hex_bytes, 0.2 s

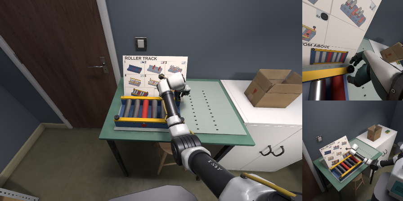R 175 558 589, 0 100 1, 61 -1 79, 39, tips 12 20 124, 25 74 125, 5 75 125, -10 41 58, -22 40 53. Base. Camera 653, 0 71 71, 100 0 0

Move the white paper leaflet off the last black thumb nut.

80080080080080080090A80A80E8017FF7D27FD8008008008017FA82E8047EE81C800800800
